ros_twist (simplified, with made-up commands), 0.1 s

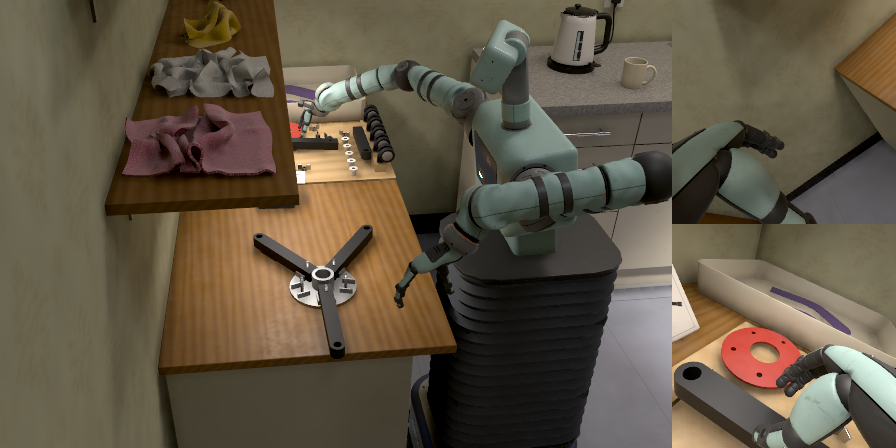R 509 -752 82, 41 -1 -91, 0 -100 1, 41, tips 13 12 105, 18 67 105, 3 66 105. L 360 469 312, 0 0 -100, -98 -18 0, 81, tips 13 10 103, 18 -89 104, 3 -90 105. Base. Camera 629 1486 1123, -9 -84 -54, -99 11 0

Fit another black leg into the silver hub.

right_twist: {linear: {x: 0.006, y: 0.007, z: -0.007}, angular: {x: 0.00, y: 0.00, z: 0.00}}
right_gripper: {position: 0.041}
right_thumb: {thumb_x: 0.000, thumb_y: 0.000, thumb_z: 0.000}
right_index: {index_x: 0.000, index_y: 0.000, index_z: 0.000}
right_middle: {middle_x: 0.000, middle_y: 0.000, middle_z: 0.000}
left_twist: {linear: {x: 0.000, y: 0.000, z: 0.000}, angular: {x: 0.00, y: 0.00, z: 0.00}}
left_gripper: {position: 0.081}
left_thumb: {thumb_x: 0.000, thumb_y: 0.000, thumb_z: 0.000}
left_index: {index_x: 0.000, index_y: 0.000, index_z: 0.000}
left_middle: {middle_x: 0.000, middle_y: 0.000, middle_z: 0.000}
cmd_vel: {linear: {x: 0.000, y: 0.000}, angular: {z: 0.00}}
